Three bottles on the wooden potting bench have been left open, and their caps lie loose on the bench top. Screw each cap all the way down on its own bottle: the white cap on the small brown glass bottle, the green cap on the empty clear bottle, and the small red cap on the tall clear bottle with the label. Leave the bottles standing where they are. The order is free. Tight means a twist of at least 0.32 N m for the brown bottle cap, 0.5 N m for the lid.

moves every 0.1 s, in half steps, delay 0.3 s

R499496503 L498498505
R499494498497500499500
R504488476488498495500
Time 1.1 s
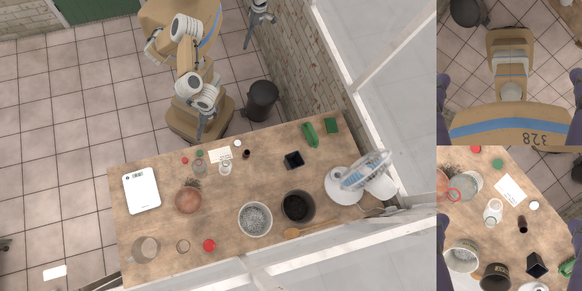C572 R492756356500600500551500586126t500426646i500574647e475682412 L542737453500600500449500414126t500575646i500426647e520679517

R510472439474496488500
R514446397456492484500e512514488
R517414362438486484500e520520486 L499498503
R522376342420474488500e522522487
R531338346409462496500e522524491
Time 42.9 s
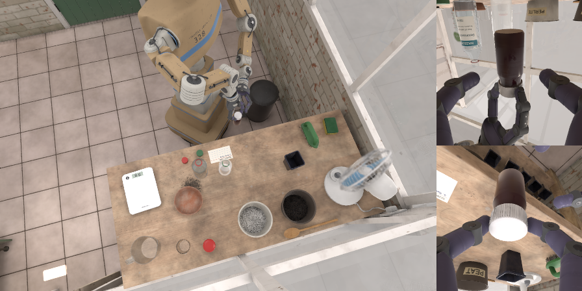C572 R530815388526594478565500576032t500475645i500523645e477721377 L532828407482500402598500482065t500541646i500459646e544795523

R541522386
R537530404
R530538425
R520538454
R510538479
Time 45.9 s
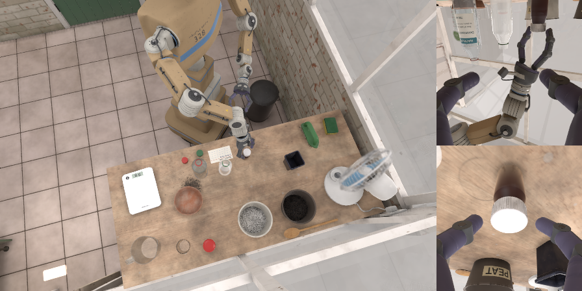C572 R541827346526594478565500576057t500463646i500537647e474738373 L533825407482500402598500482065t500541646i500459646e544793525

R499454503e504476503 L499454503e493460499
R497456504e502478504 L497454504e493462499
R498456505e502480504 L499456503e492462497
R498466505e505484506 L500466504e486462494
Re505496506 Le485476492
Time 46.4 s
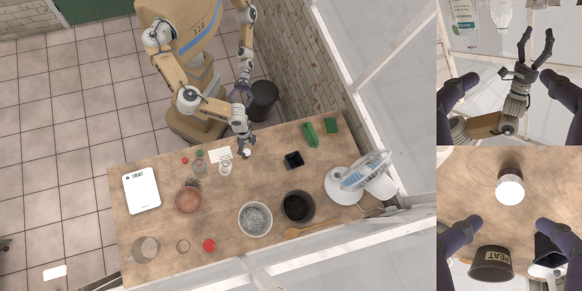C572 R541814346526594478565500576057t500463646i500537647e472732372 L533812407482500402598500482065t500541646i500459646e543783527

hold
hold
R499494503 L499494503
hold
R496494504t500503500i500497500
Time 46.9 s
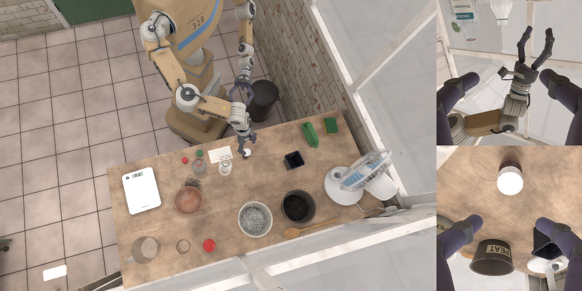C572 R541809346526594478565500576057t500463646i500537647e472729372 L532806407482500402598500482065t500541646i500459646e540776527

R486500507t500507499i500489499
R472506507500502500500t500502500i500497500
R445520511500504500500
R419530516500506500500
R394542519500508500500i500502500
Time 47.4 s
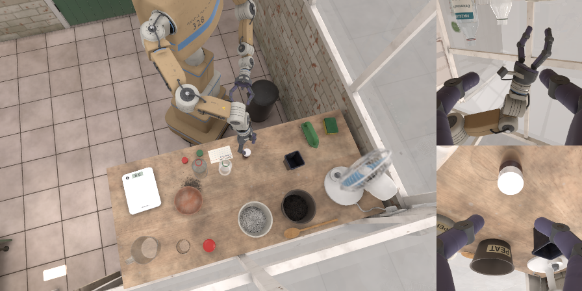C572 R540809346526594478565500576051t500466646i500534647e471729372 L533806407482500402598500482065t500541646i500459646e541776527

R379546522500510500500
R372550526500510500500
R374550525500508500500
R377550523502508499500
R377550523502508499500
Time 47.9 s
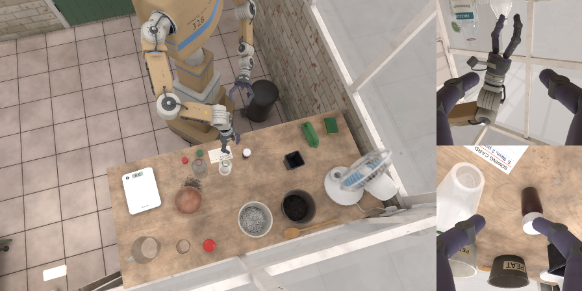C572 R518818349524594476570500572051t500466646i500533647e450734366 L532806407482500402598500482065t500541646i500459646e541776527

R385546521500508500500
R395540518500508500500
R420530515500506500500
R445520511
R472508507500502500500
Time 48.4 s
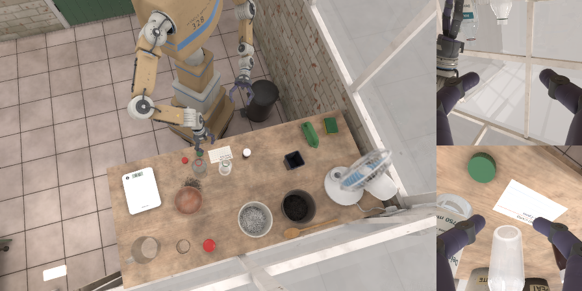C572 R489831354523594474575500567052t500466646i500534647e424735366 L532806407482500402598500482065t500541646i500459646e541776527

R491500504
hold
hold
hold
hold
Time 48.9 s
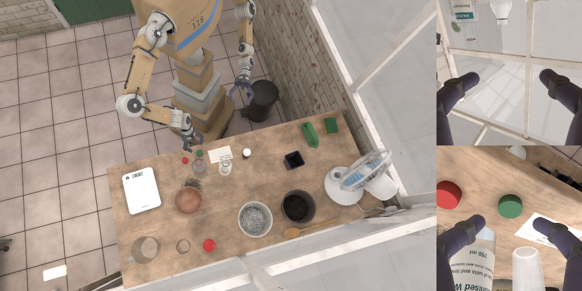C572 R473837356522594473577500563052t500466646i500534647e416734367 L533806407482500402598500482065t500541646i500459646e541776527

hold
R502496504
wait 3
R502506499
R506518495
R512536488
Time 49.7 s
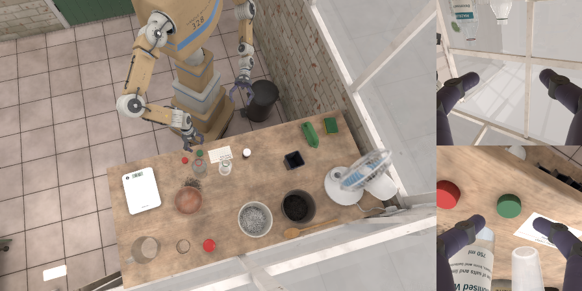C572 R474837356522594473577500563052t500466646i500534647e416734367 L533806407482500402598500482065t500541646i500459646e541776527

R515550481
R514548484e536528500
R512536488e530522501
R508518494
R500506500
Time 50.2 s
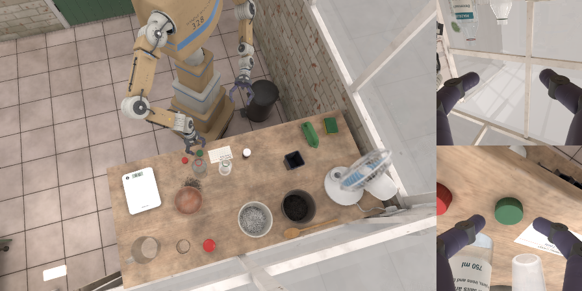C572 R476845353522594474577500563052t500466646i500534647e421739368 L533806407482500402598500482065t500541646i500459646e541776527

hold
hold
Rt500505500i500495500
R499498503
Rt500505500
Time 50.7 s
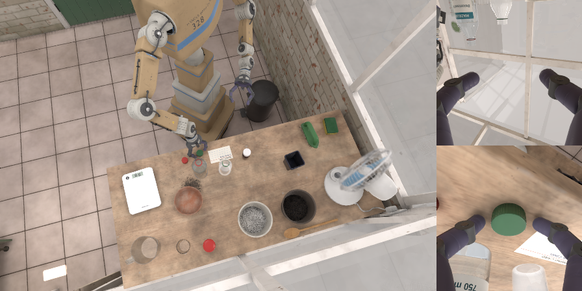C572 R478851351522594473577500563052t500466646i500534646e424742368 L532806407482500402598500482065t500541646i500459646e541776527

Rt500505500i500495500
Rt500505500i500495500
Rt500505500
Rt500505500i500495500
Rt500505500i500495500
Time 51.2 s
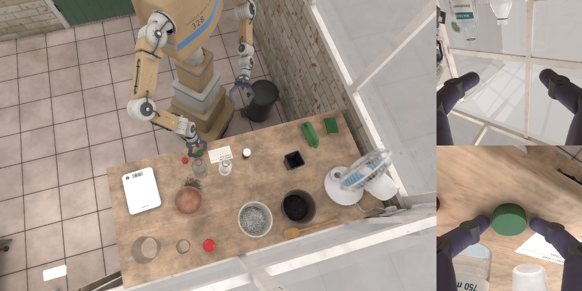C572 R478851351522594473577500563041t500471646i500529646e424742368 L532806407482500402598500482065t500541646i500459646e541776527

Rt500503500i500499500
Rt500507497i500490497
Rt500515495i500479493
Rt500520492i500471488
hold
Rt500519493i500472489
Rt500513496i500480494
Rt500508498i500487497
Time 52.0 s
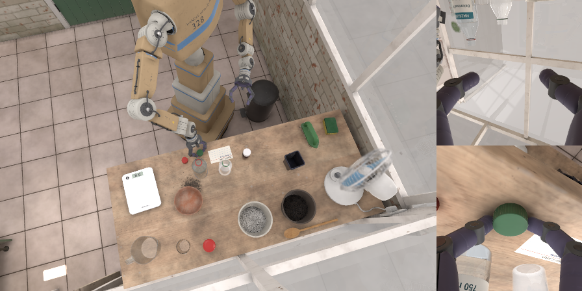C572 R478851351522594473577500563031t500477646i500525646e425742368 L533806407482500402598500482065t500541646i500459646e541776527

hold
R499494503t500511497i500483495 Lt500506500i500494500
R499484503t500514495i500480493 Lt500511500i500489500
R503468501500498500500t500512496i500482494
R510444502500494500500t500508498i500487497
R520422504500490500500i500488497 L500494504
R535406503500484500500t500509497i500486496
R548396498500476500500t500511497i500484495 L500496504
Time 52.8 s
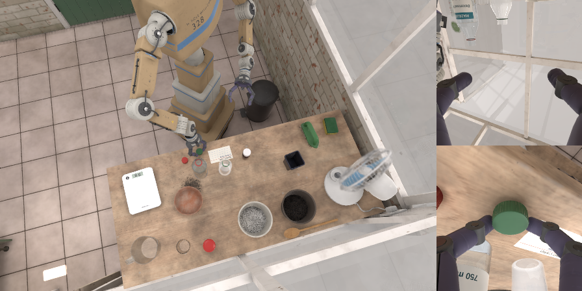C572 R478846351522594474577500564030t500477645i500524646e423740367 L532806407482500402598500482085t500551646i500450647e541776527

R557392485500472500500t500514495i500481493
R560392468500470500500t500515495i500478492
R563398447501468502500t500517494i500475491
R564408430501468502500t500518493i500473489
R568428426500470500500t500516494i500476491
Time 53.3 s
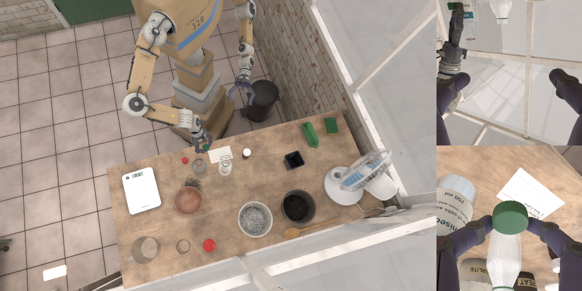C572 R490822349527594478563500578029t500478646i500523646e421731365 L533805407482500402598500482087t500552646i500449646e541776527

R569448432500474500500t500514495i500479493e584488494
R563468447498478501500t500508498i500488497e586486498
R546486466497486499500t500509497i500485495
R524494481497492499500t500512496i500482494
R508496494t500510497i500484495
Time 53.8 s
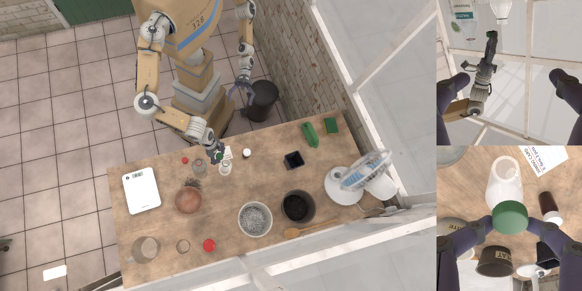C572 R507803331531594487540499592029t500478646i500523646e435726363 L533805407482500402598500482087t500552646i500449646e541776527

Rt500508498i500488497
hold
hold
R500496504i500488496
hold
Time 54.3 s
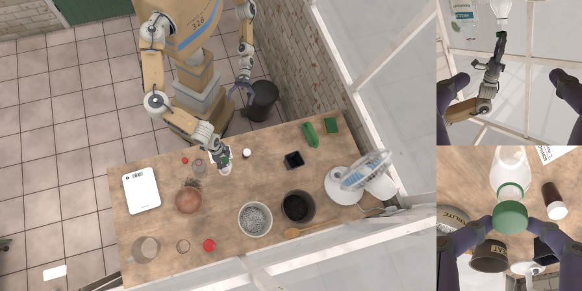C572 R512803327532594488535500594030t500477646i500524646e444725363 L533805407482500402598500482087t500552646i500449646e541777527

R498496505
hold
hold
R498496505
hold
hold
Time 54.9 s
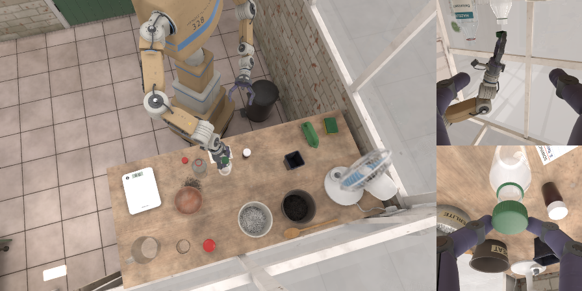C572 R512803327532594488535500594030t500477646i500524646e444725363 L533805407482500402598500482087t500552646i500449646e541777527

R500504504
R502514504
R504526503
R504532500
R501528502
R500518504
R497512504
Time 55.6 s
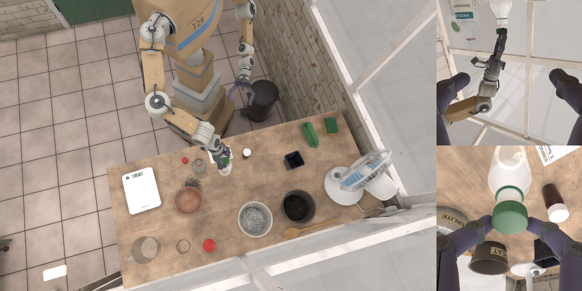C572 R513806327532594488535500594030t500477646i500524646e445726363 L533805407482500402598500482087t500552646i500449646e541777527

R497506504500504500500
R498502505500526500500
R498502505498552501500t500510497i500485496
R498502505500576500500t500512496i500483495
R499502507500594500500t500514494i500480493
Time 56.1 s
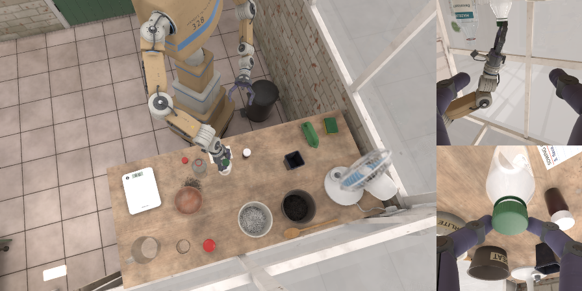C572 R513811327532594488536500593030t500477646i500524646e447729364 L533805407482500402598500482087t500552646i500449646e541777527

R499502507501600502500t500516494i500477492
R501502506501602502500t500518493i500474490
R500500504500600500500i500473489
R500500504498596501500
R498496505498570501500i500473490
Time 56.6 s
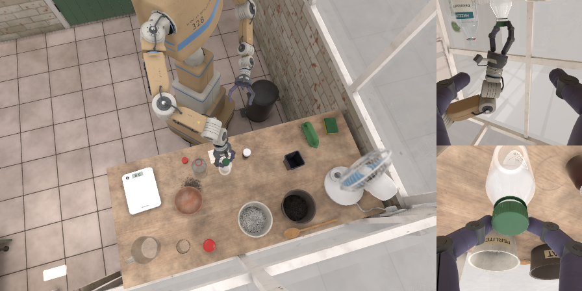C572 R513812327517594471587500550029t500478645i500523646e452732365 L533805407482500402598500482087t500552646i500449646e541777527

R497488508499540503500
R496472506
R499454512500502500500t500513496i500481494
R505452529499486498500t500507498i500489497e490474489
R511460548500472500500e479468486
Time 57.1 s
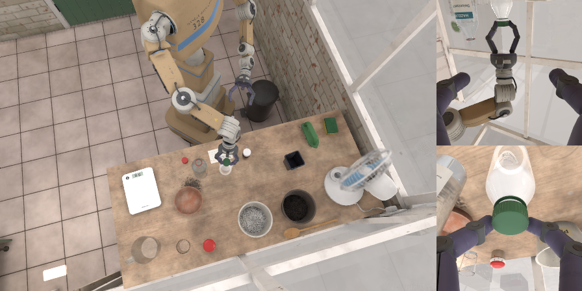C572 R513811327495594466599500484029t500478645i500523646e469733372 L533805407482500402598500482087t500552646i500449646e541777527

R517466574500454500500t500509497i500487496e469464482
R523466600500440500500t500511497i500484495e467464483
R527464618501426502500t500513496i500481494e481458489
R531462630501418502500t500515495i500478492e492448493
R534462637501414502500t500517494i500476491e501440502
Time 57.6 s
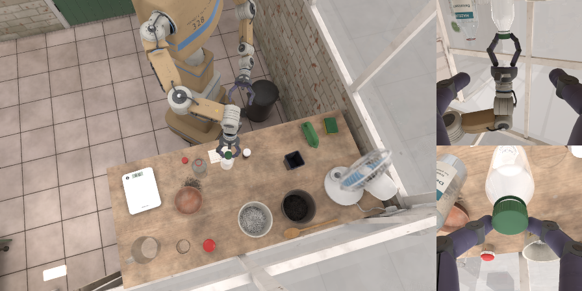C572 R516802336501594465600499502030t500477646i500523646e465725368 L533805407482500402598500482087t500552646i500449646e541776527

R534462640503412501500t500519493i500473489e513438507
R533466638503412501500e516452510
R532470636503414501500t500518493e524474513
R528478629501418502500e529486514
R526482616500426500500
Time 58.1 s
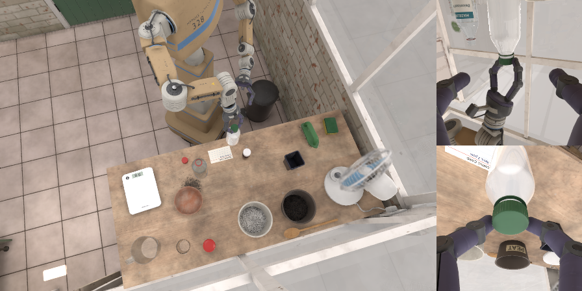C572 R524793368523594474574500568029t500478646i500523646e462712367 L533805407482500402598500482087t500552646i500449646e541776527

R521486597502440499500
R515490575503454501500t500515494i500476491
R507494546503472501500t500509497i500485495
R503496523502486499500t500507498i500488497
hold
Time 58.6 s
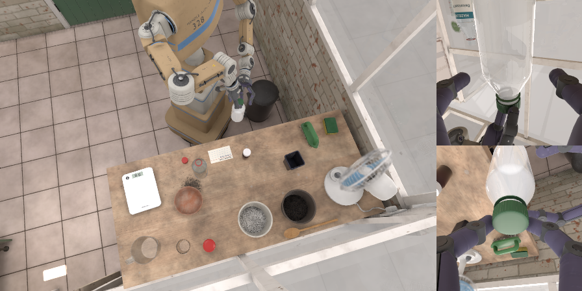C572 R532788399534594494515501599028t500478646i500523646e469707371 L533805407482500402598500482087t500552646i500449646e541776527

R498498505
hold
R500496504
hold
hold
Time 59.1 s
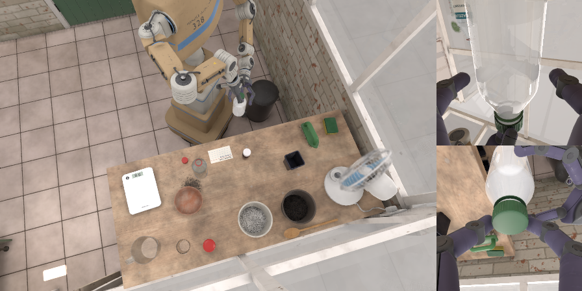C572 R533788405534594500501500600030t500477646i500524646e471707372 L533805407482500402598500482087t500552646i500449646e541776527

hold
hold
Rt500510497i500485495 Lt500492500i500505500
Rt500515495i500478492 L499496503
Li500505500
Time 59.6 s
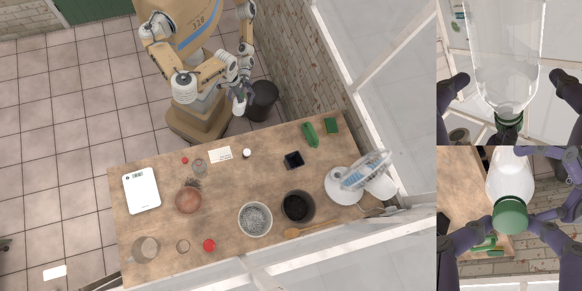C572 R533788406534594500501500600030t500477646i500524646e471707372 L533805407482500402598500482087t500552646i500449646e541776527

Rt500516494i500476491 Lt500499500i500505500
Rt500516494 Li500504500
hold
Lt500498500
Lt500495500i500511500
Lt500499500i500502500
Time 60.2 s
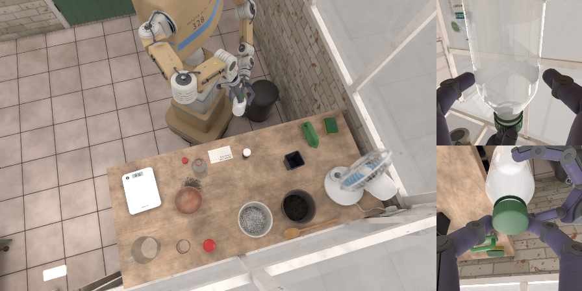C572 R533788405534594500501500600029t500478646i500523646e471707372 L533805407482500402598500482073t500545646i500455646e541776527

Li500499500
Lt500495499i500507499
Lt500481497i500528494
Lt500468492i500545484
Lt500467491i500547482
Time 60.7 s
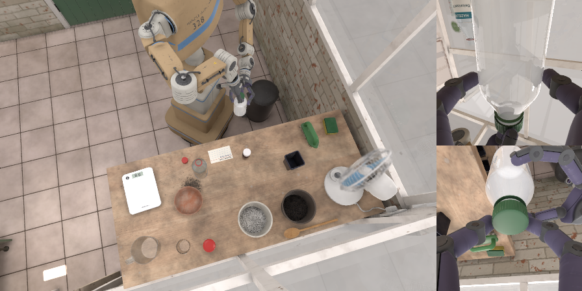C572 R533788405534594500501500600029t500478646i500523646e471707372 L533805407482500402598500482067t500543646i500459647e541776527

Lt500467491
Lt500466490i500549480
Lt500466489i500549479
hold
Rt500512496i500482494
Rt500504499i500494499
Rt500499500i500501500
Rt500497500i500503500
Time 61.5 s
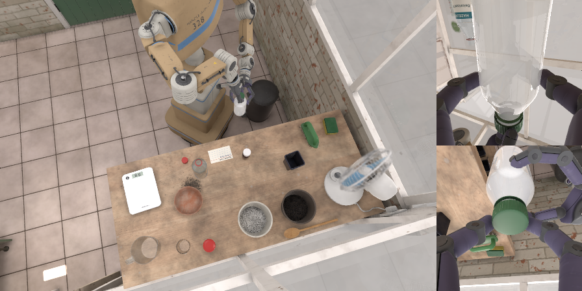C572 R533788406534594500501500600030t500477646i500524646e471707372 L533805407482500402598500482057t500537645i500464646e541776527

Rt500495500i500504500 L499496503
Rt500488500i500511500
Rt500490500i500509500
Rt500494500i500506500
hold
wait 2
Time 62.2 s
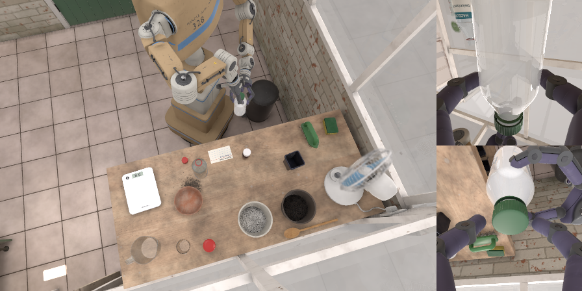C572 R533788405534594500501500600052t500465646i500534646e471707372 L533805407482500402598500482057t500537645i500464646e541776527

hold
R499496503499496503500
R499498503497478517500
R502498504495456534500
R503498505491434545500e571456558
R504498507485416546500
R503496505485400528500
R497496504494392510500e524478530
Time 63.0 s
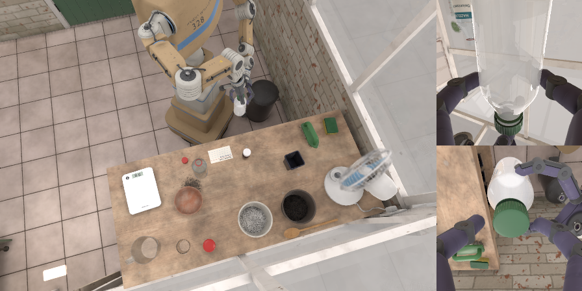C572 R533788405518598503479501598053t500465646i500534646e475706375 L533805407482500402598500482057t500537645i500464646e541776527

R494496501498388501500
R494496501499386498500
R498498501499386498500
R499498503500386500500
R500496504500386500500
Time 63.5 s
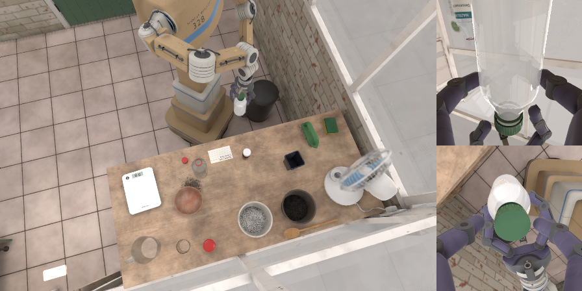C572 R532788406500600500409500542053t500465646i500534646e487697386 L533805407482500402598500482057t500537645i500464646e541776527

R500496504500384500500
R497498504500388500500
R497498504500388500500
R499496503499388498500
R499496503500388500500e501500502
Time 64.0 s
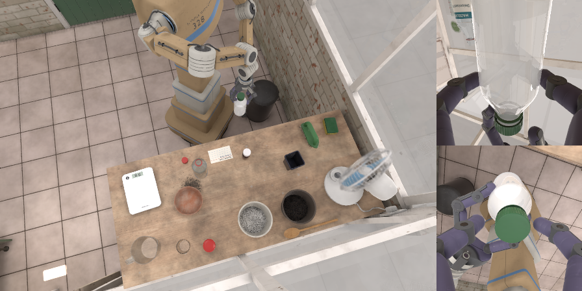C572 R533788406500600500418500443053t500465646i500534646e487692388 L533805407482500402598500482057t500537645i500464646e541776527

R497498504500390500500
R498498501500400500500
R499496503500428500500
R497496504500464500500
hold
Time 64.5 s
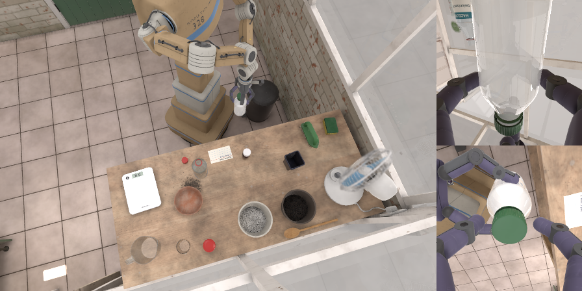C572 R533788406500600500504500400053t500465646i500534646e487690390 L533805407482500402598500482057t500537645i500464646e541776527

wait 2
R499498503500500500500
Rt500504500i500496500
R495498503t500509499i500487498
R490498503t500504500i500496500
Rt500505500i500496500
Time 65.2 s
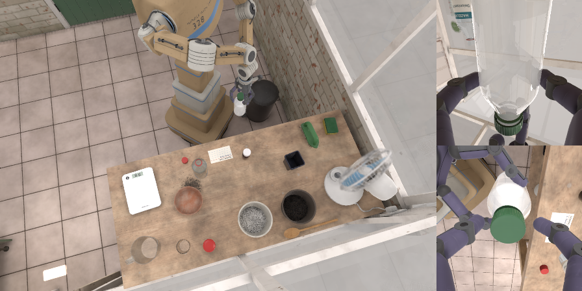C572 R533788406500600500528500404053t500465646i500534646e487688391 L533805407482500402598500482057t500537645i500464646e541776527

Rt500504500i500497501
hold
Rt500504500i500496500
Rt500505499i500492498
R497498504t500518494i500473490
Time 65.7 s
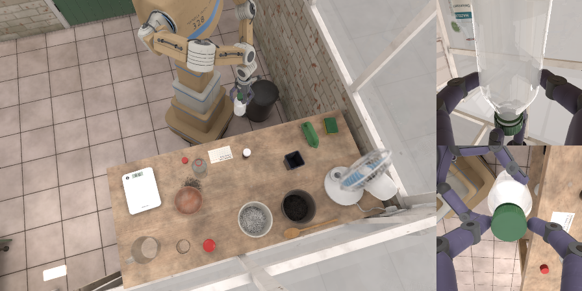C572 R532788406500600500528500404037t500473646i500527646e487688391 L533805407482500402598500482057t500537645i500464646e541776527

Rt500530486i500458477
R497498504500504500500t500533483i500454472
R499498503500528500500t500534483i500454472
R499498503500558500500
R499496503500586500500
R499496503500604500500
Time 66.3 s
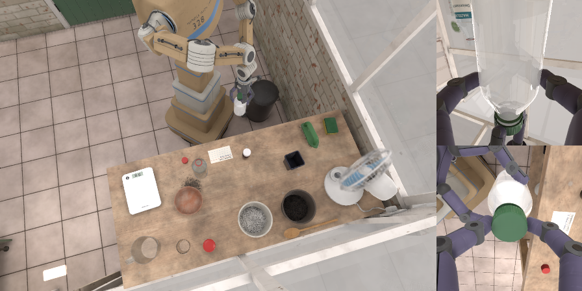C572 R531789406500600500525500403030t500477645i500523646e487688390 L533805407482500402598500482057t500537645i500464646e541776527

R497498504500610500500
R497498504498614501500
R496498502498614501500
R498498501498614501500
R498498501498614501500
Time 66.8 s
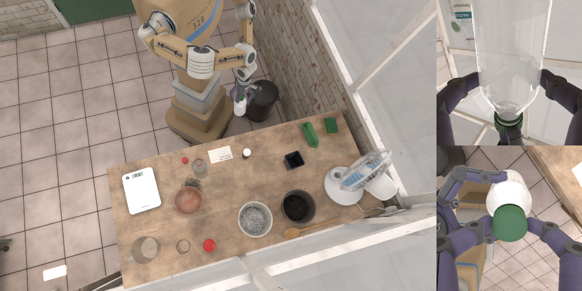C572 R532789406500600501444501417029t500477645i500523646e486693387 L533805407482500402598500482057t500537645i500464646e541776527

R497498504498614501500
R497498504498612501500e504510500
R497498504501614502500e504500504
R497498504501616502500
R497498504501614502500e505498506
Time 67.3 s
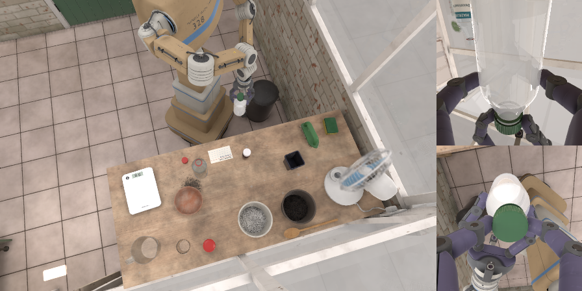C572 R532789406501600500400501505029t500477645i500523646e486699385 L533805407482500402598500482057t500537645i500464646e541776526

R497498504499614503500
R498496505498612501500e504500504
R498498505500608500500e504500504
R497496504500596500500
R497496504500578500500e503504501
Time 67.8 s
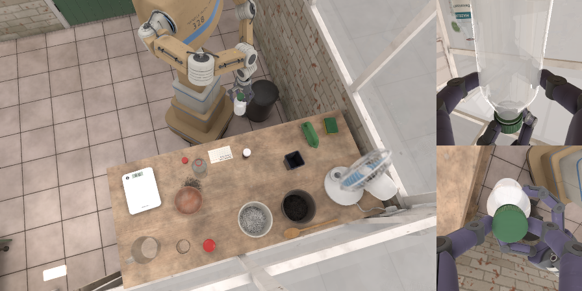C572 R532789406500600500453500588029t500477645i500523646e486698385 L533805407482500402598500482057t500537645i500463646e541776527

R497498504500558500500e502496504
R497496504500534500500
hold
hold
R498498501
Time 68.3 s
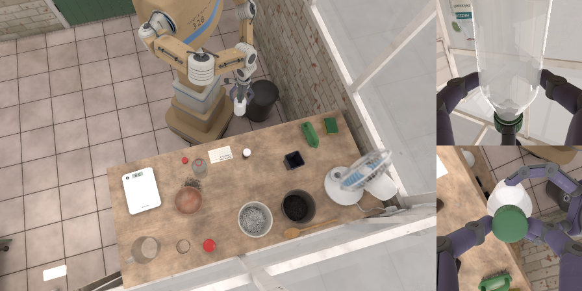C572 R532789406500600500521500598029t500477645i500523646e486698385 L533805407481500402598500481057t500537645i500463646e541776527

R498498501500506500500
R499496503500530500500
R497496504500550500500
R497498504500540500500
hold
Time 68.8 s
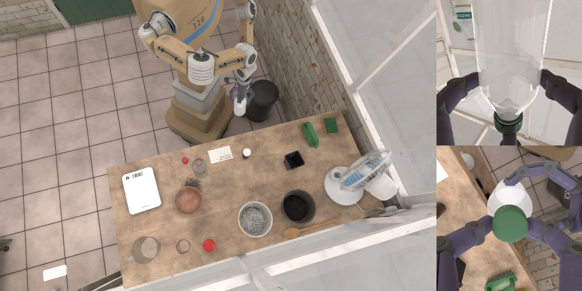C572 R532789406500600500526500597029t500477645i500523646e486698385 L533805407481500402598500481057t500537645i500463646e541776526

hold
hold
R499496503500512500500
R499496503500520500500
R497496504498518501500
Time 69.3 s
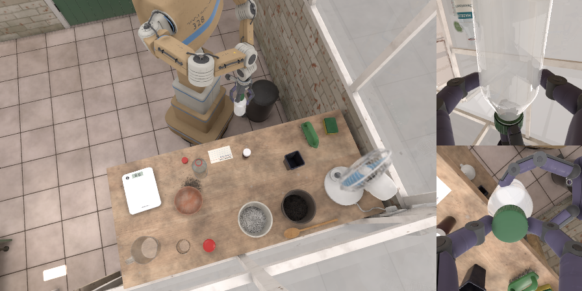C572 R532789406500600500545500589029t500477645i500523646e486699385 L533805407480500402598500480057t500538645i500464645e541776526

R496498502
hold
hold
R496496502500512500500e503492505
R496496502500520500500
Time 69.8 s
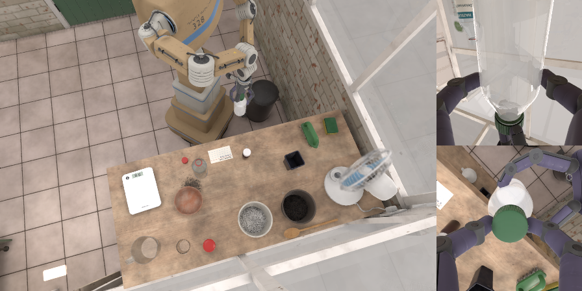C572 R532789406500600500552500586030t500477645i500523646e486700385 L532805407480500402598500480057t500538646i500465645e541776526

hold
hold
hold
Rt500517494i500473490
Rt500499500i500499500
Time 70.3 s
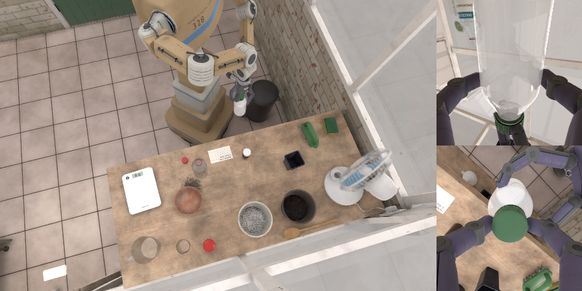C572 R532789406500600500557500582030t500477645i500524646e486699385 L532805407479500402598500479057t500538646i500465645e541776526

Rt500498500i500502500
Rt500496500i500503500
Rt500491500i500509500
Rt500490500i500510500
R500498504500502500500t500494501i500507500
Ri500503500
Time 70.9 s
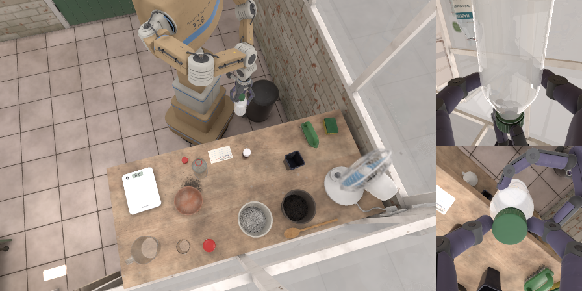C572 R531789406500600500558500581036t500474645i500526646e486699385 L533805407481500402598500481057t500539646i500465645e541776527

hold
hold
R496498504490502489500t500499500
R492498506473508469500
R493498508469512460500e495490498
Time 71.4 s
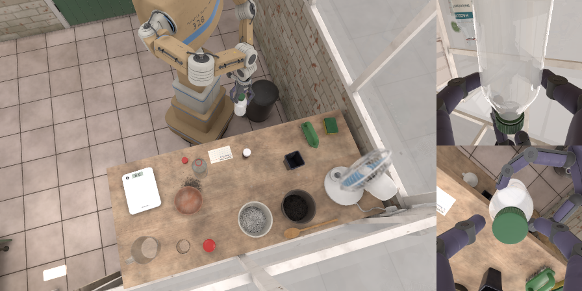C572 R532789406500600500559500580052t500466646i500535646e486699385 L533805407482500402598500482057t500539646i500465645e541776527

R493496508473510464500
R496496506483506479500
R500498504493502490500
hold
hold
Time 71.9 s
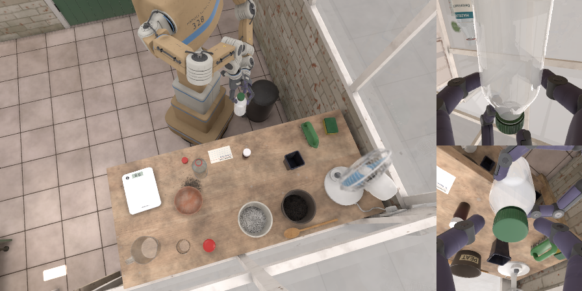C572 R531789406523596481564500576053t500465646i500535646e485697384 L533805407482500402598500482057t500539646i500465645e541776527

hold
R497496504
R497496504
R496496502 Li500547481
hold
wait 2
